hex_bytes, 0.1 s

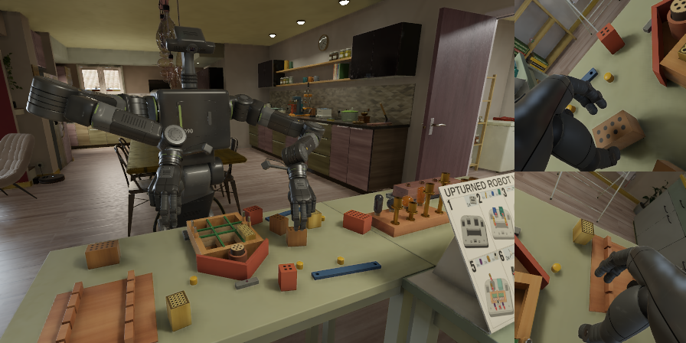R -229 310 694, 0 100 -1, 4 -1 -100, 66, tips 15 6 125, 24 87 126, 6 87 126, -10 40 66, -21 40 59. L 121 383 807, 0 100 0, -10 0 100, 53, tips 15 -13 125, 24 -81 125, 6 -81 125, -10 -40 66, -22 -39 59. Base. Camera 462, 0 26 97, 100 1 0

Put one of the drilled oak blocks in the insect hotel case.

7FE8058017FC8057F05108008008008008008008008008008008008008008008007FE7FC800800800800717800800800800800800800800800800800800800800800800800800
